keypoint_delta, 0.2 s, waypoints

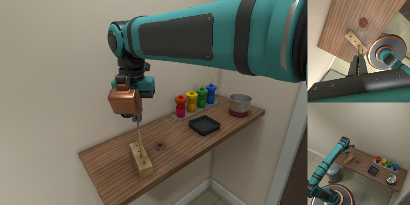R -66 269 477, 0 100 0, 99 0 -15, 4. Base. Camera 458, -2 42 91, 100 6 0

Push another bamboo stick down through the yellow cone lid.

R518462528504500501495500500 B500500500
